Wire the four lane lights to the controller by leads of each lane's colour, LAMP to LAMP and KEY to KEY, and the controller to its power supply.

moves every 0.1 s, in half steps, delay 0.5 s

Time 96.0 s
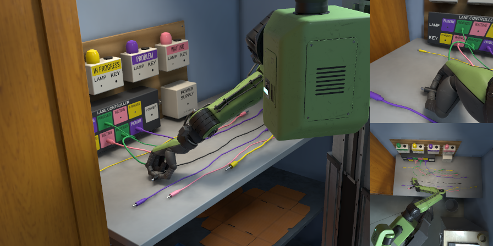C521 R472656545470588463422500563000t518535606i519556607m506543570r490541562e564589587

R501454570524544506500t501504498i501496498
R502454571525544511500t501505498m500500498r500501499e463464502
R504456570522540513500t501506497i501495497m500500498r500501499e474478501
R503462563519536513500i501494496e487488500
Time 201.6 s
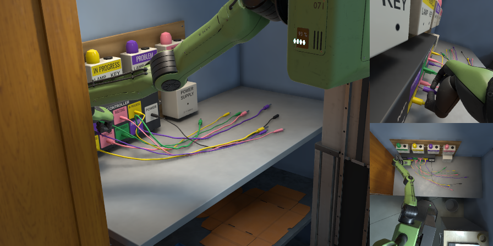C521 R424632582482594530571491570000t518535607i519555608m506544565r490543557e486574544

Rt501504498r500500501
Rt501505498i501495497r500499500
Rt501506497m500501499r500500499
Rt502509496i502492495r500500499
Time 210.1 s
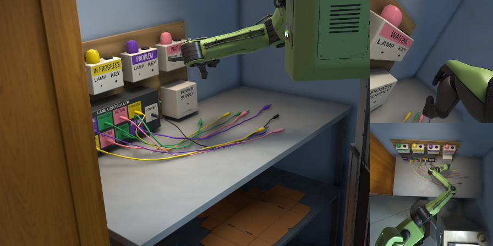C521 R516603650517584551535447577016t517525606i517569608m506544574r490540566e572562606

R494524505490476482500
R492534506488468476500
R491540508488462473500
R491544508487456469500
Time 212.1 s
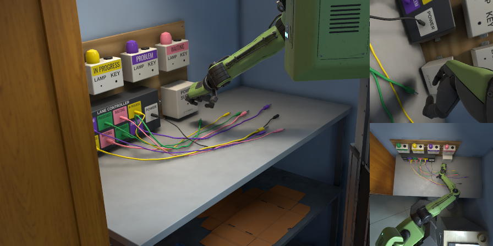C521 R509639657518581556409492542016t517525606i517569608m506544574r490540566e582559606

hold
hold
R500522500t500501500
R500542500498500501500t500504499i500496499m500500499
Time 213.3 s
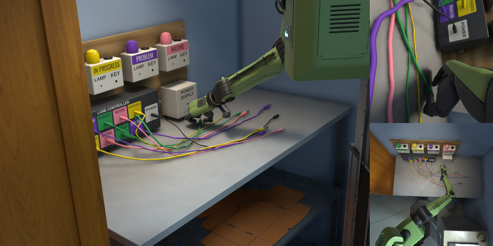C521 R506655659504577564400500507012t517528606i517567607m506544574r490540565e580575598

Rt500505500i500495500
hold
Ri500495500
Ri501495500
Rt500501500i501495500
Rt500502500i501495500
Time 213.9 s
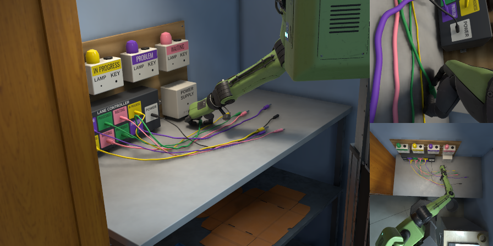C521 R506657659504577564400500507013t517527606i518567608m506544574r490540566e579577597

Rt500500499i500498498
Rt501506497i501493496m500500497r500501498
Rt501512494i502489493r500500497
Rt501509495i501492495m500500497
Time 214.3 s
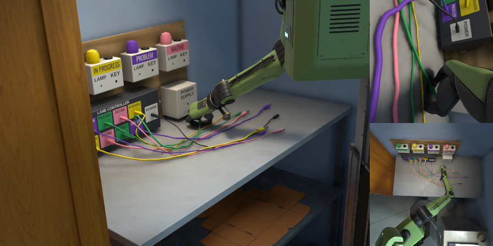C521 R506657659504577564400500507005t517532606i518561608m506544574r490540566e579576597

Rt500505497i501494497m500500497r500500497
Rm500500497r500500497
Rm500500497
Rm500500497r500500497
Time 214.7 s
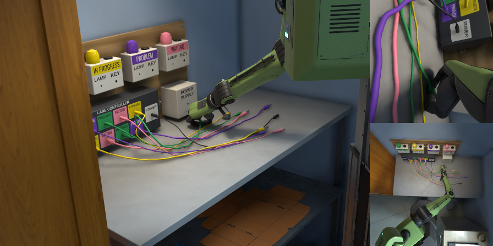C521 R506657659504577564400500507004t517532606i518558607m506544574r490540566e579576597

hold
Rm500500497r500501497
hold
Rm500500497r500501498
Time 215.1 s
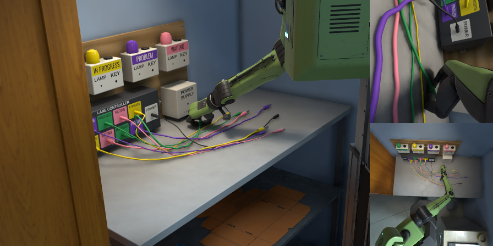C521 R506657659504577564400500507003t518533606i518559608m506544570r490540562e579576597

R500496500
R500490500
R501478502500500500500m500501498r500501499
R503464503
R497452497502500499500
R493446482502500496500
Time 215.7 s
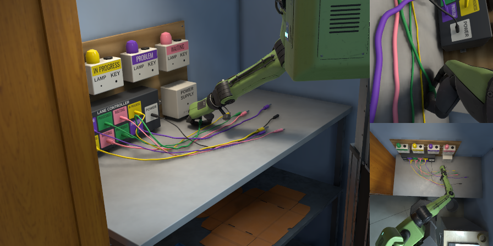C521 R506657659504577564400500507003t518533606i518559608m507544565r490541558e579576597

R485448458504498492500
R478456430508498488500
R474462410511496485500
R471462397514496483500
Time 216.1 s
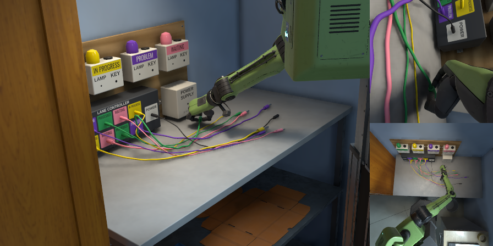C521 R507653659504577564400500507003t518533606i518559608m507545563r490542556e581572599

R471462391513494481500t501506496i502492495r500501499
R471462388512494480500t500504497i501493496
R471462391509492477500
R470462392505490475500t500506497i502492496
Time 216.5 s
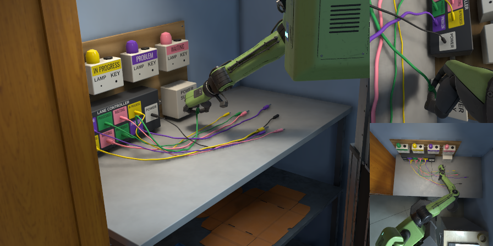C521 R504643653506575565400504506003t518533606i518559608m507545562r490542556e583563605

R469464398502488475500t500505497i502493496
R470466402498486476500t499504498
R472468411496484477500t500504498
R476470418493484480500
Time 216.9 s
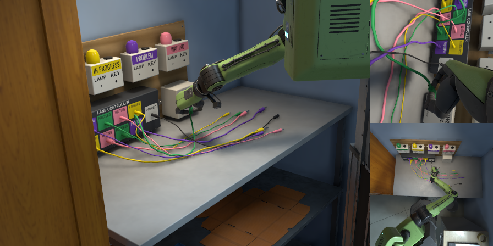C521 R498634629514566573402517503003t518534606i519559608m507545562r490543556e583569601

R479474429493484482500
R484478443494486487500
R489484462495490491500
hold
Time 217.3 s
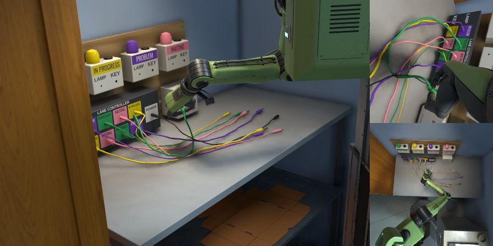C521 R492626607518562576406534495002t518534605i519559608m507545562r490543555e576587588

R499500496
hold
hold
hold
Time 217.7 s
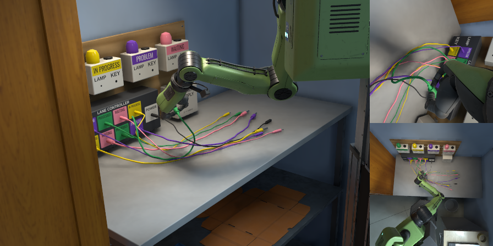C521 R487620592518563576413546483002t518534606i519559608m507545562r490543555e567596576

B500500501
B500500511
B500500527
B500500539
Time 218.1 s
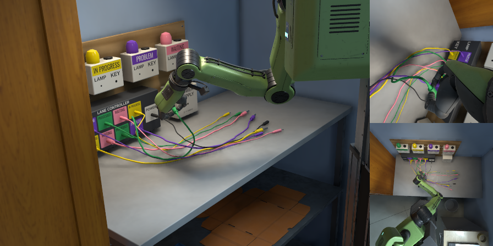C521 R487619590517563576414547480003t518534606i519559608m507545562r490543555e565597574

R496498498 B500500537
B500500522
R502500499
R504500502
hold
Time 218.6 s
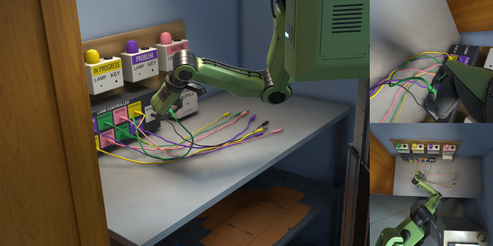C521 R482619585513563576415547476003t518534606i519559608m507545562r490543555e562597574

hold
hold
hold
hold
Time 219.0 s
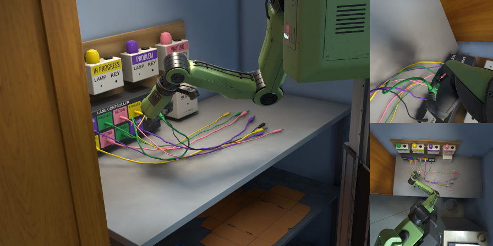C521 R476619579509563577416547472003t518534606i519559608m507545562r490543555e555597572

R469492503500498494500
R433482504501494489500
R405474502500490484500
R392468502497486481500t501506497i500492495
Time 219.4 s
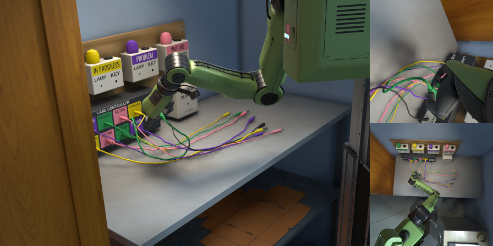C521 R476619579509563577416547472003t518534606i519559608m507545562r490543555e556597572

R383464504496482480500t502507496i501490494
R379460502496478480500t502509495i502489493
R385462500495476481500t502511494i503488493
R393464501494474484500t501512494i502486492
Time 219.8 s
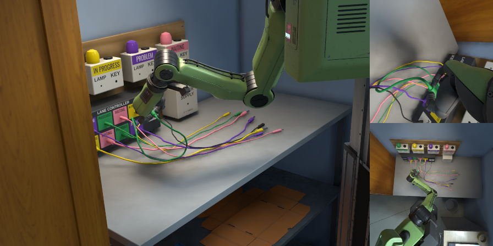C521 R470617580510562578419550470003t518534606i519559608m507545562r490543555e548597569

R411472499497476487500t501513493i500486491
R426476499497478490500t502515493i499484491
R445482497496482493500i500483490
R459484498498486494500
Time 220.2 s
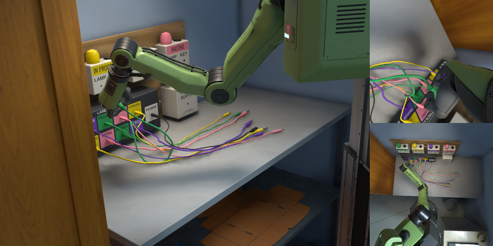C521 R443609581510563577433562458002t519534605i520558607m507545562r490543555e521591559

R477492498
hold
Rt501514492i503486491
R502500499t500509495i502490494
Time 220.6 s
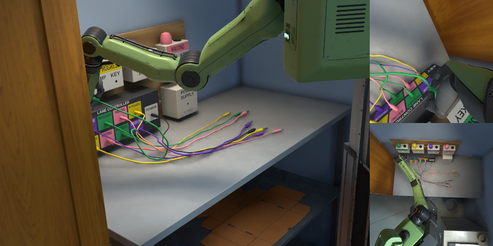C521 R425603581503564576448566446002t519534606i518558608m507545562r490543555e503577553

Rt500506497i502492496
hold
R496500501500498500500
R491500505500498497500
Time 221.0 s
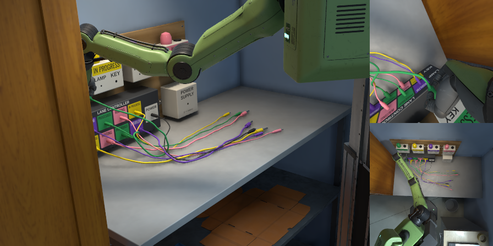C521 R421602581501565576452567443002t519534606i518558608m507545562r490543555e498571551

R491500508499498496500
R491500508500498497500
R491500505500496497500
R491498505
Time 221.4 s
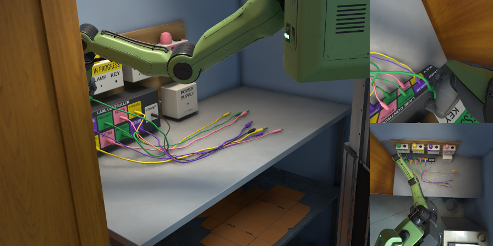C521 R421602581501565576452567443002t519534606i520558608m507545562r490543555e498571551

R493500504499498498500
R493500504
R494500505
R495500504
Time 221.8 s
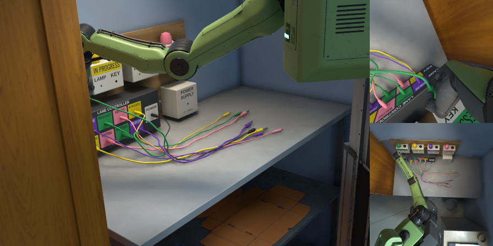C521 R419602582501565576454568442002t519534606i520558608m507545562r490543555e496568551

R497498503
R497498503
R497500503
R496498501
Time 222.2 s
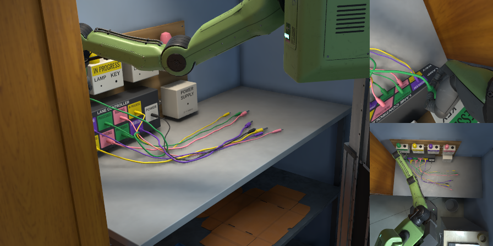C521 R417602583500566575456568441002t519534606i520558608m507545562r490543555e494565551

R494496500
R493496501t500508496i501490494
R494498502500500500500t500510495i501488493
R497500503t500507497i500492495
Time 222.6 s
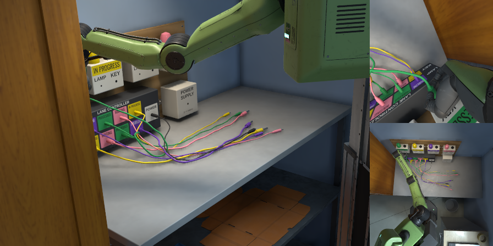C521 R416602584500566575456568441002t519534606i520558608m507545562r490543555e493564551

hold
R499498498500500500500
R499498498
hold
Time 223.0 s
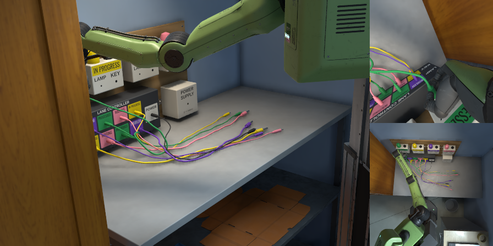C521 R415602584500566575456567441002t519534606i520558608m507545562r490543555e493563551

hold
R498500501t500508496i502490495
R497500503499500498500t500510495i502489494
R494498505t500511495
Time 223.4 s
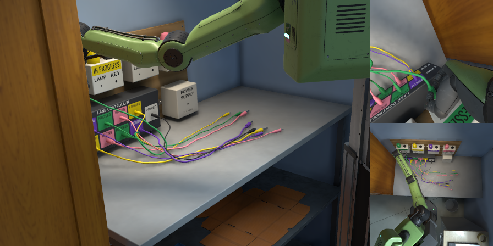C521 R415602584500566575456567441003t519534606i518558608m507545562r490543555e492562551

R492498506i502488493
R492500506
R491498508t501512494i503487493
R491498511500500503500t500515492i503485491
R492500509t501517491i504483489
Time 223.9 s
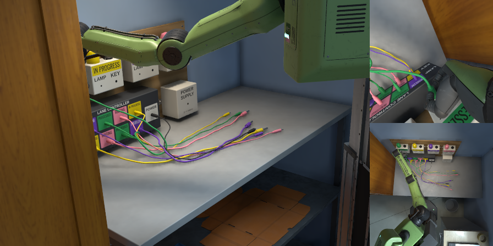C521 R414602585500566575456567440002t519534606i518558608m507545562r490543555e492561551

R494500505t501519489i504481487
Rt501521487i504479485
Rt502523485i505478483
hold
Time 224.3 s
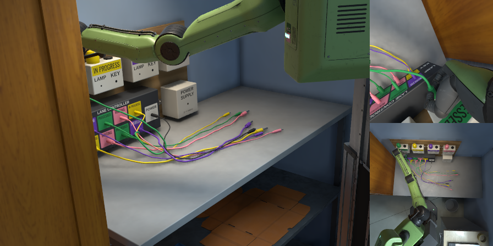C521 R413601586500567574456567440002t519534606i518558608m507545562r490543555e490558551

R497500503500498500500
R494498505501496502500
R492498506503494503500
R491498511504494505500
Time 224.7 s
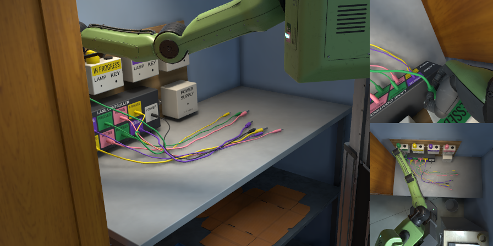C521 R412602586499567574456566440002t519534606i519558608m507545562r490543555e490556552

R488498510505494506500
R486498512505494506500
R486496512504496505500
R487498513
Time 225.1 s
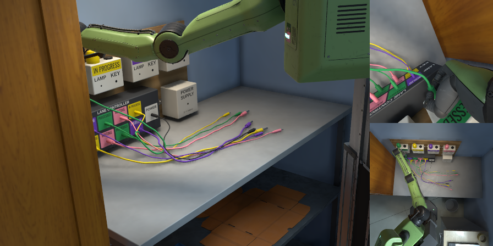C521 R412602587498567575457567439002t520534606i519558608m507545562r490543555e490556552

R488498510
R488496510500500503500
R488496510
R486496512
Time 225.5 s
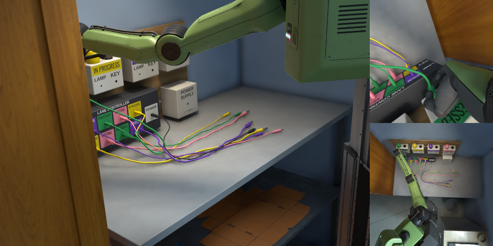C521 R411602587493564576458567439002t521534606i519558608m507545562r490543555e491558552

R485496513
hold
hold
R492498506t499518490i503482488
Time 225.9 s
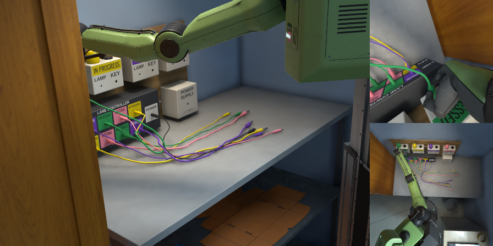C521 R410602588492564576458567439002t521534606i519558608m507545562r490543555e490556552

R500498500501502502500t499506497i501493497
Rt500499500i500501500
R502498499t500498500i499502500
R504490489t500496501i499503500
